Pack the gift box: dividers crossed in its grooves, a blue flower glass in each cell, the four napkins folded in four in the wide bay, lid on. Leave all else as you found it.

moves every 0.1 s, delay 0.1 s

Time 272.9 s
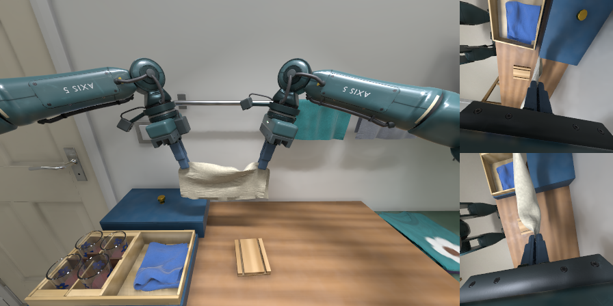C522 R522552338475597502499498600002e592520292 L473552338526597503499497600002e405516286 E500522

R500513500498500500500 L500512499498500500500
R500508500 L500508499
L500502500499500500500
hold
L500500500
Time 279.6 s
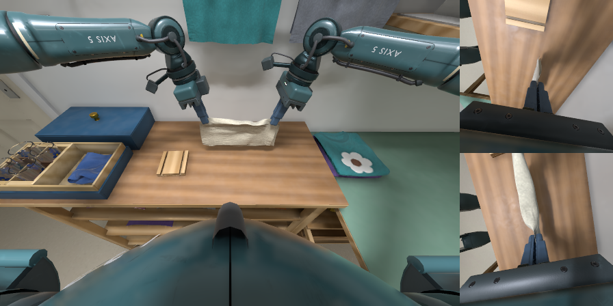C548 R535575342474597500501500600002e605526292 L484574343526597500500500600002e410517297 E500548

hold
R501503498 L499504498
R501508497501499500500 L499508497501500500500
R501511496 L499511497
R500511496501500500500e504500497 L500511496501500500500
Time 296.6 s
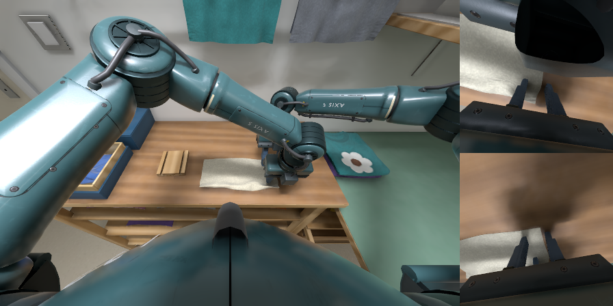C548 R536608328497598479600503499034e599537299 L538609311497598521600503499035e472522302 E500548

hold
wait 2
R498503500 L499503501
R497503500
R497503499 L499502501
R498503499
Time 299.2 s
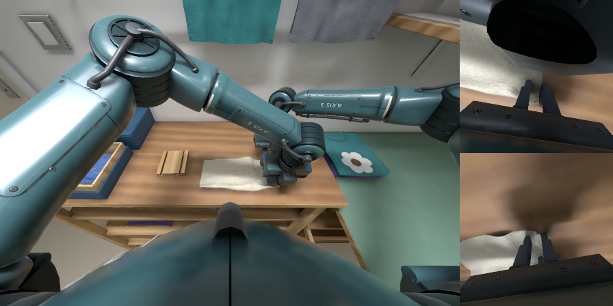C548 R533608328494598479600506499020e598538299 L536609311495598521600505499021e472522302 E500548

R497503499500499502500 L497503501
R498503500500500502496 L497503500499500502495
R498504500
R497504500499500501496 L497503500500500502496
R496504500499500502500 L497503500500500502500
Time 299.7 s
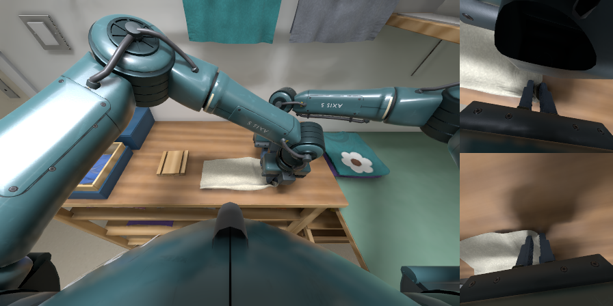C548 R533608328492598480600508499013e598538299 L535609311493598521600507499014e471522302 E500548

R497503500500500502497 L497503500500500502497
R497504500 L497504500
R497504500500500500497 L496504499499500500497
R497503500 L496503499
R498504500 L496503500
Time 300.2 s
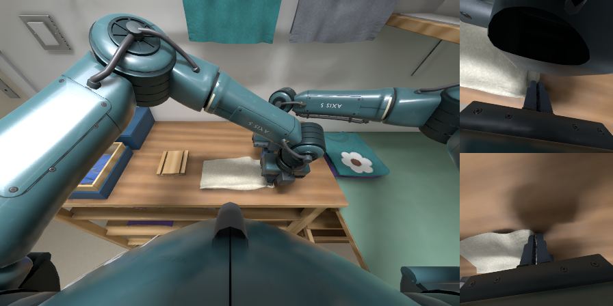C548 R531608328490597479600510499002e598538299 L534608312491597521600509499002e472521302 E500548

hold
hold
R500503500 L499504500
hold
R500504500 L499503500
hold
hold
hold
hold
R500503500 L499504500
hold
R500504500 L499503500
hold
hold
hold
hold
R500503500 L499504500
hold
R500504500 L499503500
hold
hold
hold
hold
L499504500
R500503500
L499503500
R500504500
hold
hold
hold
R500503500 L499504500
hold
R500504500
L499503500
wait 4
R500503500 L499504500
hold
L499503500
R500504500
hold
hold
hold
L499504500
hold
R500503500
L499503500
R500504500
hold
hold
hold
L499504500
R500503500
hold
hold
R499499500500500497500 L498499500500500498500
R499495500500500494500 L498495500500500495500
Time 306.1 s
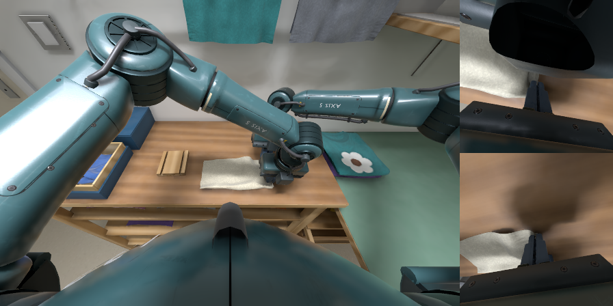C548 R531608328490597479600510499002e597539299 L534608311492597521600509499002e471521302 E500548

R498491501500499493500 L497491500500499494500
R497488500500499494500 L497487500500499495500
R495487500 L495486500500500497500
R493486500 L494486500
R493486500 L493486500
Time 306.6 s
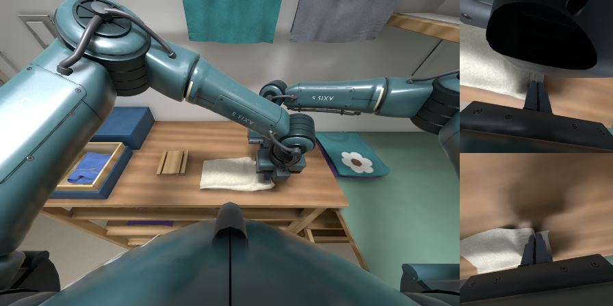C548 R529603328500598479600500500002e593535301 L532603311499598521600501500002e464517303 E500548

R493486500 L494487499
R494487500 L493487500
R494488500 L494488500
R495490500 L495489500
R495491501 L496491500
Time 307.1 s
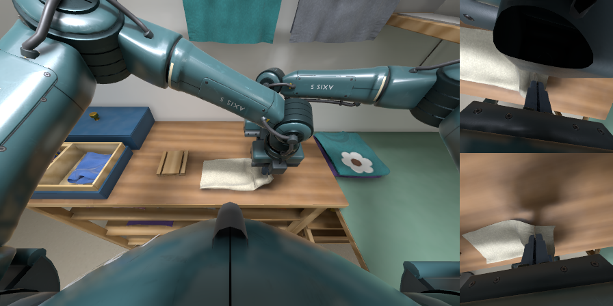C548 R526596328500598479600500500002e590531302 L528596311499598521600501500002e459513303 E500548

R497495501 L497495500
hold
hold
hold
R500500500
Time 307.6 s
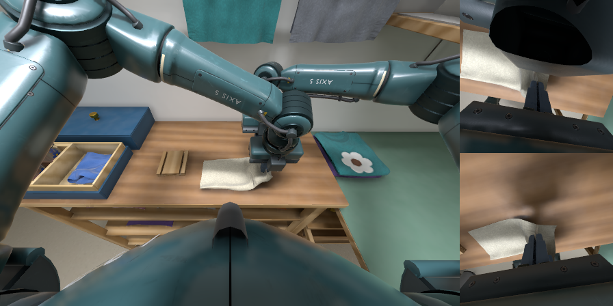C548 R524593328500598479600500500002e589530302 L527594311499598521600501500002e458512303 E500548

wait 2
R502503500 L502503500
R503506500 L504506500
R504509500 L506508500
R505509500500500499500 L507508500500500499500
R505509500 L507509500
R505510500 L506510500
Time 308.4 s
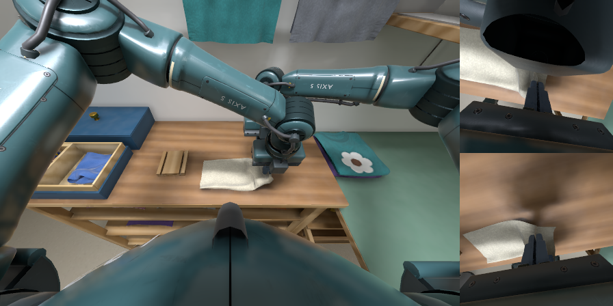C548 R526597328500598479600500500002e590532302 L529597311500598521600500500002e460514303 E500548

R506512500 L506511499
R506512500 L506512499
R504511500 L505512500
R503511500500501500505 L505512500500500500504
R504511500 L504511500
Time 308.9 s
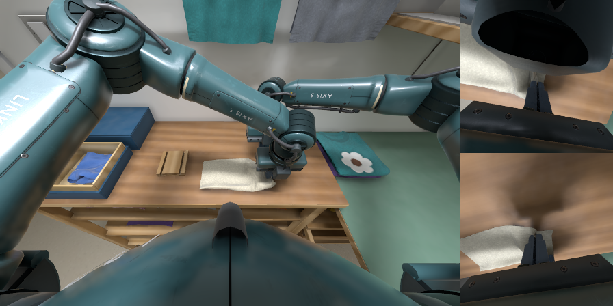C548 R529602328501598479600499500002e592535302 L532603311500598521600500500002e464518303 E500548

R504509500500500501517 L504510500500500500518
R505505500500500502500 L505506500500500501500
R507501500500500502521 L508502500500500502523
R509499500500500503500 L509499500500500503500
R507499500 L507499499
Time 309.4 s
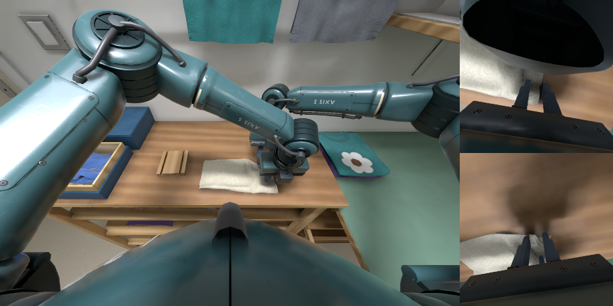C548 R532606328498598479600501499029e595537301 L536607311499598521600502500029e468521303 E500548

R504500500 L504499500500500501500
R501500500
L500500500
hold
hold
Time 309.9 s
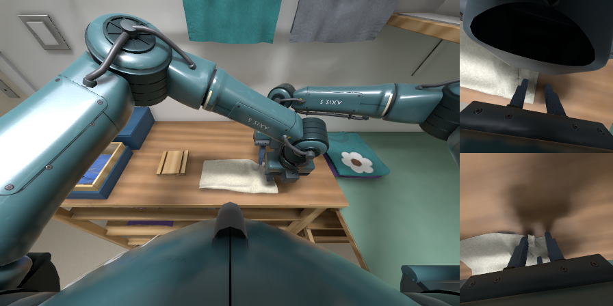C548 R534606328497598479600503499034e597537299 L537606311496598521600504500034e471521302 E500548

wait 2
R500500496500500501503 L499500496500500500503
R501500492500500501505 L497500493500500500506
R501500491 L497500492
R501500491500499500503 L497500492
R501501491 L496501492e500493498
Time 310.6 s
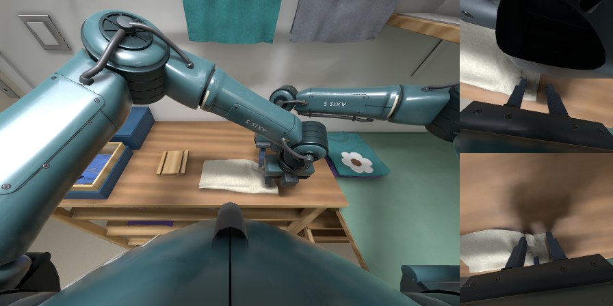C548 R534606325496598479600504499042e599537298 L536606308496598521600504500040e470521302 E500548

R501501492 L496501492e499495499
L498500495e500499500
L499500498500500500503
R500500500
hold
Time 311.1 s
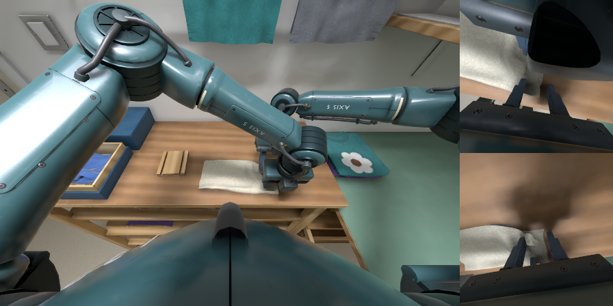C548 R534606322496598479600504500042e600537297 L535607306497598521600503500043e470519302 E500548

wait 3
R500502500 L500502500
R500503500 L500503500
R500504500 L501504500
R500503500 L501503500
R500502500 L500502500
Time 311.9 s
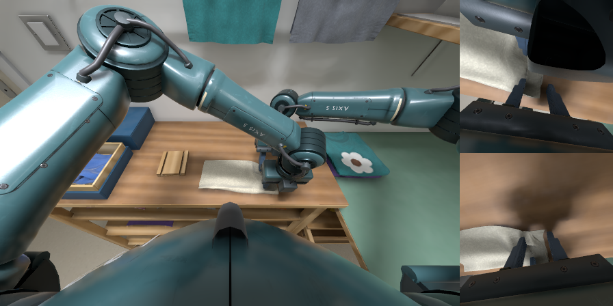C548 R534607322496598479600504500042e600537298 L535608306497598521600503500043e470520302 E500548

hold
hold
hold
R500501500
R500502499 L500501500
R500503499 L500502500
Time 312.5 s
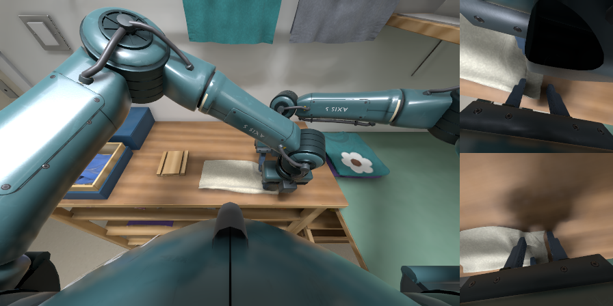C548 R534608322496598479600504500042e600538298 L535608306497598521600504500043e470520302 E500548

R500503499 L500503500
R500504499 L500503501
L500503501
hold
hold
hold
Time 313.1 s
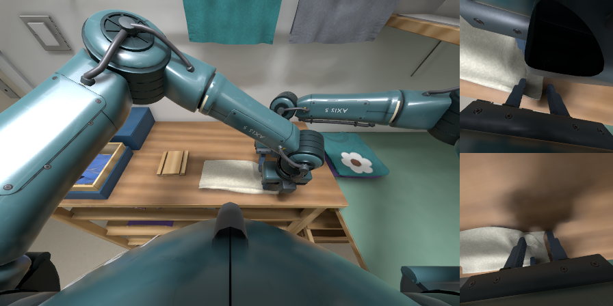C548 R534609322496598479600504500042e600538298 L535609306497598521600503500043e471521302 E500548

hold
R500503499500500500496 L499503501500500501495
R499503499
R498503499499500500493 L497502500500500501494
R498503499499500500500 L496502500
R498503499500500500494 L496503500500500501496
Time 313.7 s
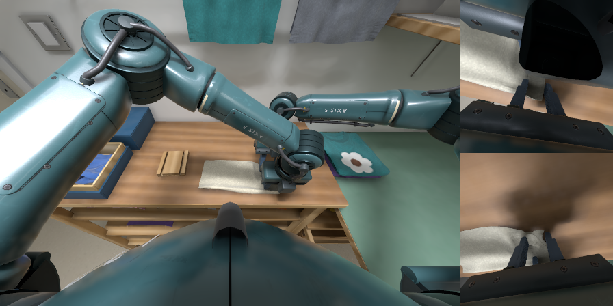C548 R533608322496598479600505500033e600538298 L535609306496598521600504500033e470520302 E500548

R497503500
R498504500499500500496 L497503501500500501495
R497504499499500501500 L496503501
R498503499500500501496 L496503500499500501495
R498503500 L496503500499500502500
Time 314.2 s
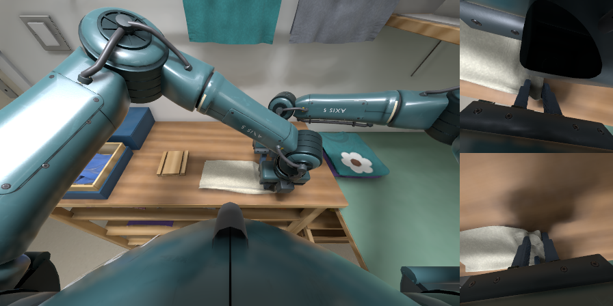C548 R532608322494598480600506500020e600538298 L533609306495598521600505500021e470520303 E500548

R498503500499500500496 L497503500500500502496
R497503499499500501500 L496503500
R498503499500500501495 L496503501500500502495
R498503500500500502500 L495503501
R498503500499500502497 L497503500500500502496
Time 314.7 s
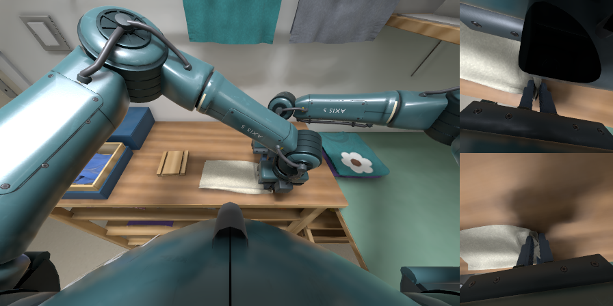C548 R531608322492598480600508500012e600539298 L532609306493598521600507500013e470520302 E500548

R497503500 L496503500500500503500
R497504500500500501497 L496503500499500502497
R497504500 L495503500
R498503500
R498503500 L498503500
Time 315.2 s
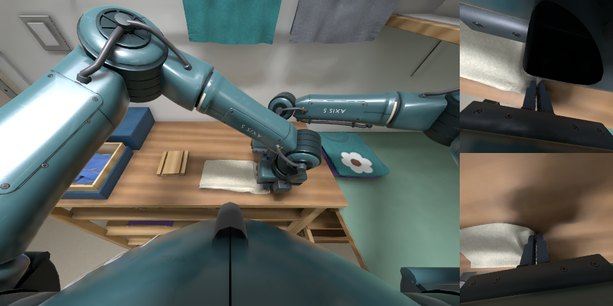C548 R530608322490597479599510500004e600539298 L531609306491597521600509500005e470520302 E500548

L498503500
L498503500500500501490
hold
R499504500
hold
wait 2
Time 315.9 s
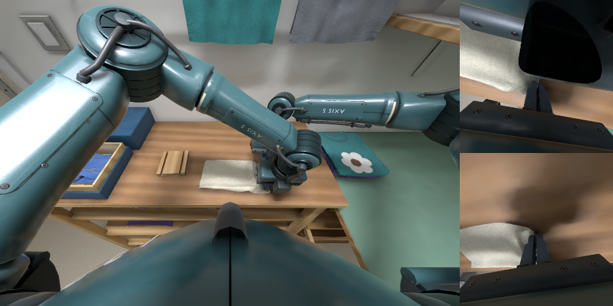C548 R529608322490597480599510500003e599539298 L531609306490597521600510500003e470520302 E500548

R500503500 L499504501
hold
L499503500
R499504500
hold
hold
R500504500
hold
hold
L499504501
R500503500
L499503500
R500504500
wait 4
L499504501
hold
L499503500
hold
hold
hold
R500503500
hold
R500504500
hold
hold
L499504501
hold
L499503500
hold
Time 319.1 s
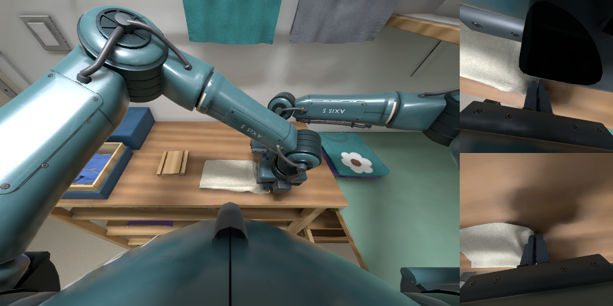C548 R529608322490597480599510500003e599539298 L530609306490597521599510500003e470520302 E500548

hold
hold
hold
hold
hold
L499504501
hold
L499503501
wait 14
R499500500500501497500 L498499501500500497500
R498496500500501494500 L497495501500500495500
R496491501499500493495 L497491500500500493500
R496488500499500493500 L497488499500500493500
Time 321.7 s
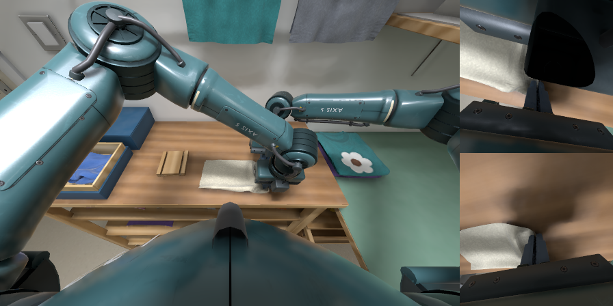C548 R529608322494598480600506499002e598538299 L530608306494598521600506500003e467519303 E500548

R495488500 L495487500
R494488500500500498500 L494487501
R494487500 L494488500500500500500
R494488500 L494489500
R495490500 L494490500
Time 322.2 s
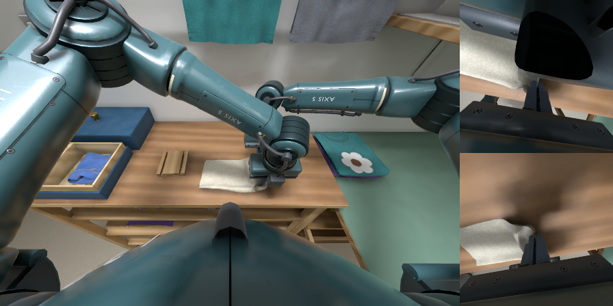C548 R526601322500598479600499499002e593534301 L527601306500598521600500500003e460514303 E500548

R495492500 L495491500
R497495500
hold
L500500500
hold
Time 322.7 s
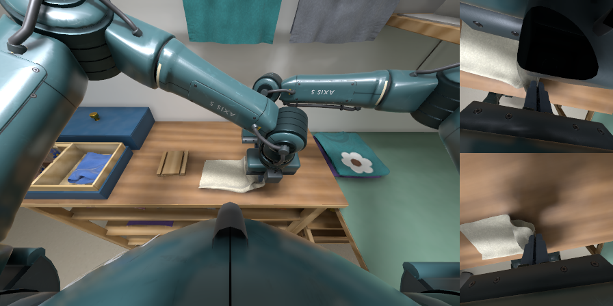C548 R524597322500598479600499499002e591533302 L525598306500598521600500500003e457512303 E500548

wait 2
R497497501 L496497501
R493494501 L493494501
R490492501 L491492501
R489491501501500500500 L489492501
R488491501 L488492501
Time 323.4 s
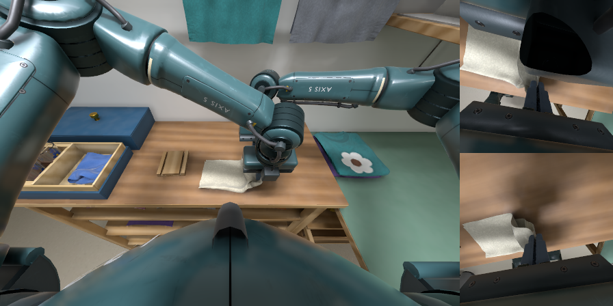C548 R522595322501598479600499499002e589532303 L523595306500598521600500500003e454511303 E500548

R487491501 L487491501
R486492502 L486492501
R485493502 L485493502
R483494502 L483495501
R482496502 L482496502
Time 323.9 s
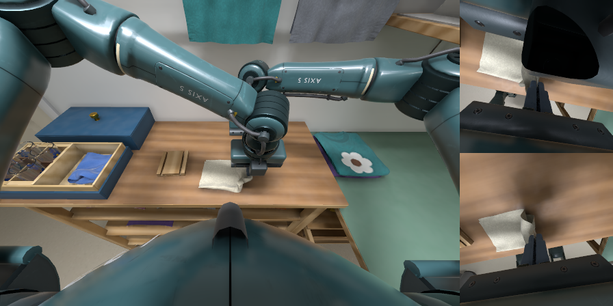C548 R515591323500598480600500499002e583530305 L516591307500598521600500499003e446508302 E500548

R482498502500500501500 L482498502
R482500502 L482500502e482495497
R481502502 L481502502
R481505502 L481504502
R482507502 L482507502
